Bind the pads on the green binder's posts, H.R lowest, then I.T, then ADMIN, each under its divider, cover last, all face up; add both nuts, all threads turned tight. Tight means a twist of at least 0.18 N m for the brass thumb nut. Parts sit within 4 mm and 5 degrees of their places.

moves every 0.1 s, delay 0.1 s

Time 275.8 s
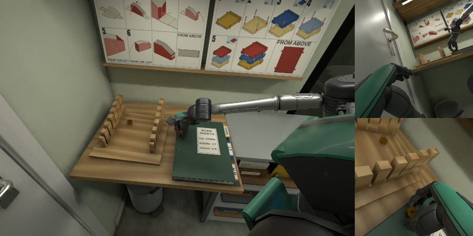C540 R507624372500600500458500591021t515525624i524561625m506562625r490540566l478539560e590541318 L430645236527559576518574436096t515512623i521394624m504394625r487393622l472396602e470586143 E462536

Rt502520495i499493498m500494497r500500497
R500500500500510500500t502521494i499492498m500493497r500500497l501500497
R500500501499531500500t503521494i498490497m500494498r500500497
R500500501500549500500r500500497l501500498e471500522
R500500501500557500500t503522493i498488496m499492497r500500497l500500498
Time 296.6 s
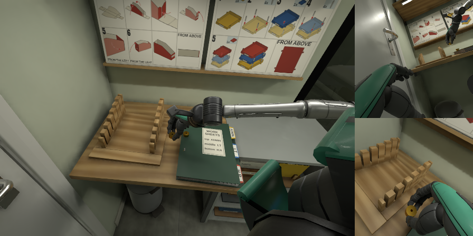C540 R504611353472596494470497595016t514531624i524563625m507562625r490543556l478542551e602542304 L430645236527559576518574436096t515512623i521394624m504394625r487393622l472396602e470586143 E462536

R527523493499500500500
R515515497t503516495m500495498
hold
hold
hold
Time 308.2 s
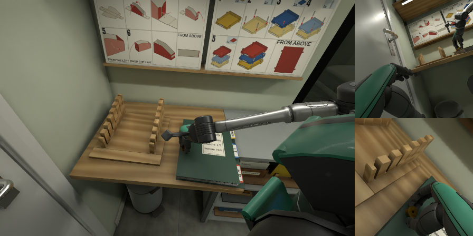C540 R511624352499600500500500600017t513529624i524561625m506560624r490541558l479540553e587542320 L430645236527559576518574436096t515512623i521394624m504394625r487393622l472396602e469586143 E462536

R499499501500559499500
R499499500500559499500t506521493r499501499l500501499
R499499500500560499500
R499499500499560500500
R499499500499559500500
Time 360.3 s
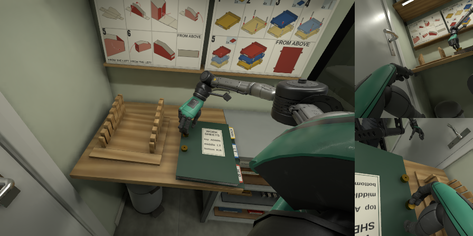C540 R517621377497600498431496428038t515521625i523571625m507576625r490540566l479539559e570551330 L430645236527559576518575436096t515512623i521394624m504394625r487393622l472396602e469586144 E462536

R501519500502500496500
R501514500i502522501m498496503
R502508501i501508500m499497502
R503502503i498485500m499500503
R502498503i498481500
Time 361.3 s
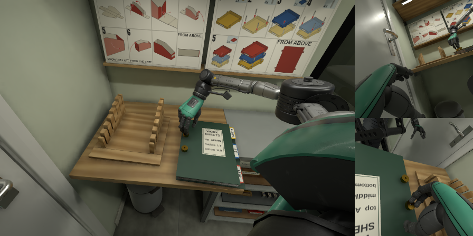C540 R517620376500600500431500428037t515521625i524574625m505572627r490540566l479539559e572549329 L431645236527559576518574436096t515512623i521394624m504394625r487393622l472396602e470585143 E462536

R500499501
R497498503
R494497505
R492499507
R493501507
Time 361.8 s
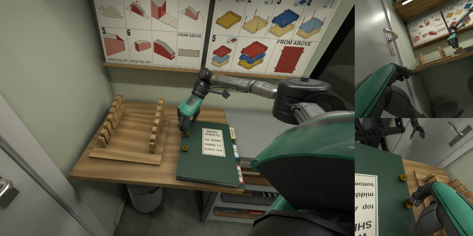C540 R516619377500600500431500428037t515521625i524573625m506573625r490540566l479539559e571549329 L431645236527559576518574436096t515512623i521394624m504394625r487393622l472396602e470585143 E462536

R495502505
R497502503
hold
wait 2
R501501500
R501503499
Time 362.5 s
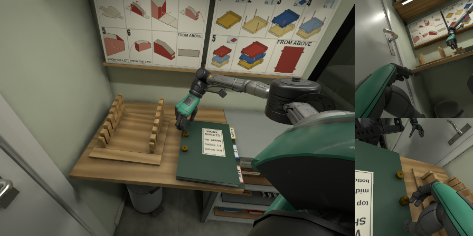C540 R514620379500600500431500428037t515521625i524573625m506573625r490540566l479539559e567550331 L431645236527559576518574436096t515512623i521394624m504394625r487393622l472396602e470585143 E462536

R501507499
R500510499
R501513500
R502517501
R504518503i500503501
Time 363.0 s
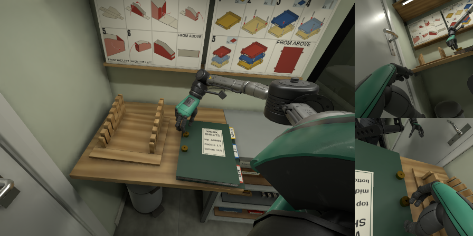C540 R513621379499600499431499428036t515521625i524571624m506573625r490540566l479539559e567551331 L431645236527559576518574436096t515512623i521394624m504394625r487393622l472396602e470586144 E462536

R505519504
R506519505i499504502
R506519505
Ri499503503
hold
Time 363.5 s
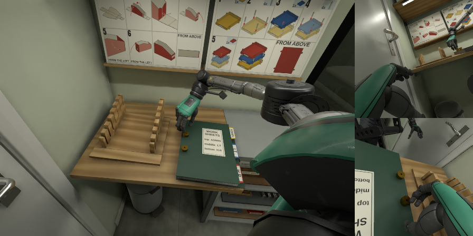C540 R514621380498600498431497428038t515521625i524574624m506573625r490540566l479539559e565552332 L431645236527559576518575436096t515512623i521394624m504394625r487393622l472396602e470586145 E462536

hold
Ri500501502
hold
R505522504
R506524505
R507525506i500500501
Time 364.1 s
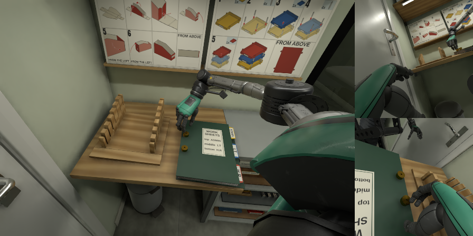C540 R514621381497600497431496428038t515521625i524575626m506573625r490540566l479539559e564552333 L431645236527559576518575436096t515512623i521394624m504394625r487393622l472396602e470586145 E462536

R507526506
R507526506
R507525506i499495501
R507525505
Ri499492501
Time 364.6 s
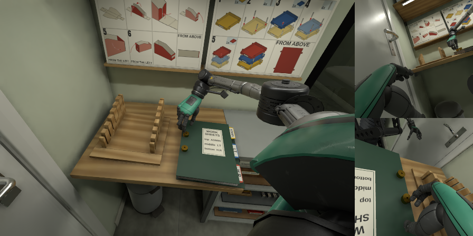C540 R515621382496600496431495428040t515521625i524579626m506573625r490540566l479539559e563553333 L431645236527559576518575436096t515512623i521394624m504394625r487393622l472396602e470586145 E462536

Ri499490501
Ri499488500
Rt500504500i500493500m500497500
R505526505i500491499m500496500
R506525506i500492499
hold
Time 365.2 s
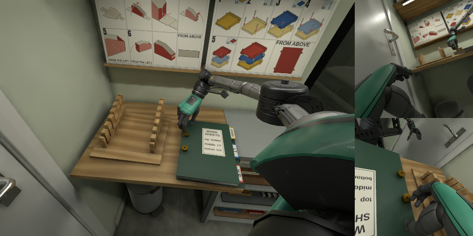C540 R516621382496600496431494428036t515524625i525581626m506570625r490540566l479539559e562553333 L431645236527559576518575436096t515512623i521394624m504394625r487393622l472396602e470586145 E462536

Rt500503499i499498500m500499500
Rt501513497i498492500m500494498r500500498l500501499
Rt502524492i498485499m500489496r500500497l500500497
Rt503529488i498479498m499486494r500500497l501500497
Rt502517493m499491497r500500497l501501497
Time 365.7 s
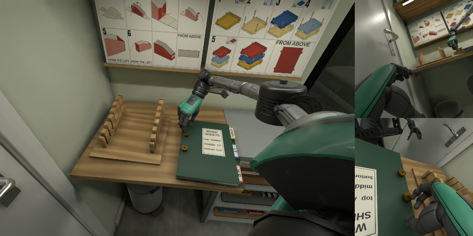C540 R516622382496600496431494428014t516542620i524583624m506561622r490540564l479539558e562553333 L431645236527559576518575436096t515512623i521394624m504394625r487393622l472396602e470586145 E462536

R505522505t498473507i499490502m500515504r500500502l500500502
R505515504i499490502r500500502l500500502
R503508502i499489502l500499502
R501500499i499487501r500500502l500500502
R499493498i499486500
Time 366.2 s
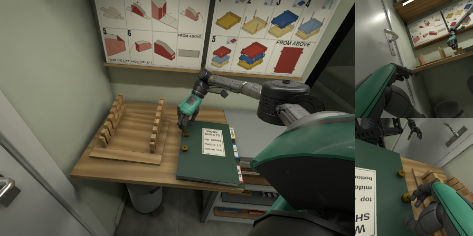C540 R516621382498600497431496428038t515523624i524580626m506572625r490540565l479539558e564552332 L431645236527559576518574436096t515512623i521394624m504394625r487393622l472396602e470586144 E462536

R499492498i499487499l500500501
Ri500499499
R500498499i500505500
Ri500506500
R500500500500499500500i500504500
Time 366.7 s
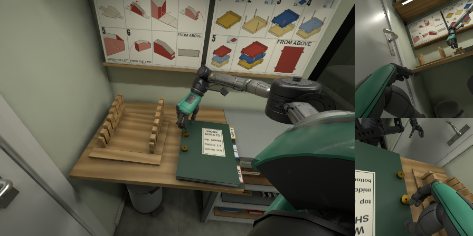C540 R515618380500600500431500428036t515520624i523569625m506573625r490540566l479539560e567550331 L431645236527559576518574436096t515512623i521394624m504394625r487393622l472396602e470585143 E462536

R497499497500492500500
R495498492500485500500
R494498487500481500500
R496500484500481500500
R498503484500480500500
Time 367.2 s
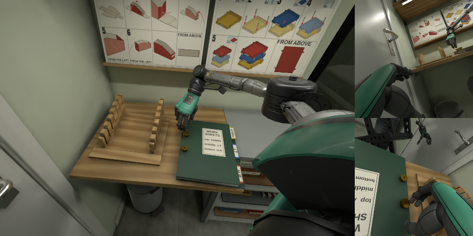C540 R513618376500600500447500415038t515520624i523573625m506573625r490540566l479539560e565550331 L431645236527559576518574436096t515512623i521394624m504394625r487393622l472396602e470585143 E462536

R500505486500480500500
R500509491500481500500
R500512496500481500500
R500513499500481500500
R500512500500482499500
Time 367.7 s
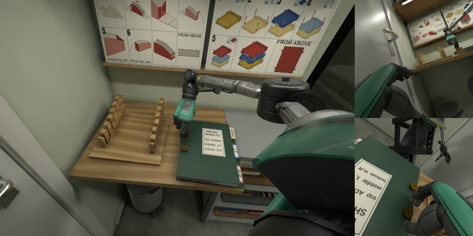C540 R513622371499600500479500402038t515520624i523573625m506573625r490540566l479539560e560552333 L431645236527559576518574436096t515512623i521394624m504394625r487393622l472396602e470585143 E462536

R500508500500488499500
hold
hold
hold
Rt500506500i500495500m500495500
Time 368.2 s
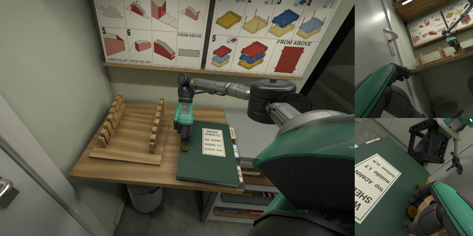C540 R513624371500600500493500400038t515520624i523573625m506573625r490540566l479539560e557553333 L431645236527559576518574436096t515512623i521394624m504394625r487393622l472396602e470585143 E462536

R499499499t500508500i500492500m500493500
Rt500512500i500488500m500488500
Rt500504499i500498499m500498499r500500499
Rt501511497i500497498m500497498r500500497l500500498
Rt502519493i499493497m500495497l501500497
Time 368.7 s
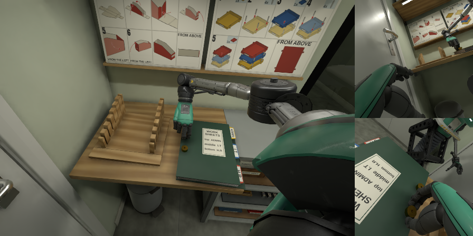C540 R513624371500600500493500400022t515528625i523564625m506565625r490540566l479539560e557553333 L431645235527559576518574436096t515512623i521394624m504394625r487393622l472396602e470586143 E462536

Rt503524491i499490497m500491496r500500497
Rt503522492m500493497r500500497l501501497
R500499498500503500500t503523492i498489497m500492497r500500497
R500499498500506500500r500500497l500500498
R500499499500508500500t504523492r500500497l500500498
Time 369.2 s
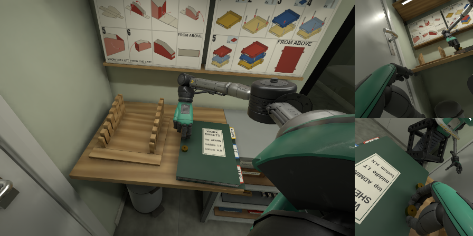C540 R513624371500600500491500400017t514531624i524563624m506562623r491540561l479540555e557553333 L431645235527559576518574436096t515512623i521394624m504394625r487393622l472396602e470585143 E462536

R500500499500509500500l500500498
R500500499500509500500r500501497l500501498
R500499499500509500500
R500499499500509500500t508523492m499492497l500501499
R499500499500509500500r499501499l500501499
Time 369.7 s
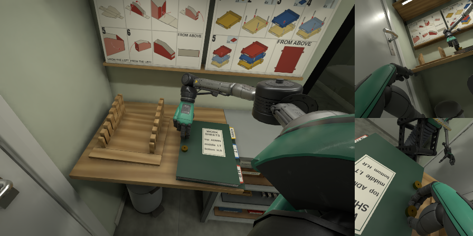C540 R513624371500600500474500403017t511531624i523562624m506563624r491541557l479541552e561553332 L431645235527559576518574436096t515512623i521394624m504394625r487393622l472396602e470585143 E462536

R499500499500509501500
R499499499500509501500
R499499499500509500500t510524492r500502499
R499499498500509500500
R499500498500509500500
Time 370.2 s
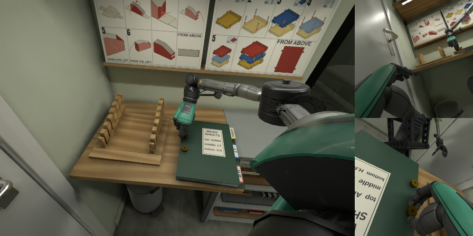C540 R513624371500600500460500408016t512531624i524562624m506562624r490543556l478541551e564552331 L430645235527559576518574436096t515512623i521394624m504394625r487393622l472396602e470585143 E462536

R499499499500508500500
R499499499500505500500
hold
hold
Rt506517494i498493498m500493497
Rt502506498i499498499m500498499
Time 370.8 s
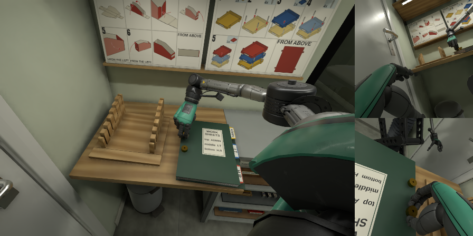C540 R513624371500600500454500411017t513530624i524562624m506563624r490543556l478541551e566552330 L430645235527559576518574436096t515512623i521394624m504394625r487393622l472396602e470586143 E462536

Rt500499500i500501500m500501500
Rt500499500m500501500
Rt501499500i500502500m500502500
R499500500t501499500i500502500m500503500
Rt501495500i500506500m500506500r500499501l500499501
Rt501492500i500508501m500507501r500499502l500499504
Rt501493500r500498506l500499503
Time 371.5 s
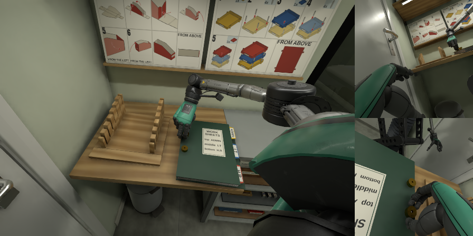C540 R513624371500600500454500411028t514525624i524568625m506568624r490543556l478541552e566552331 L431645236527559576518574436096t515512623i521394624m504394625r487393622l472396602e470586143 E462536

Rt501497500m501503501r500499504l501499506
Rr500497504
Ri500501500m500501500r500498503l501499504
Rm500501500r500499503
hold
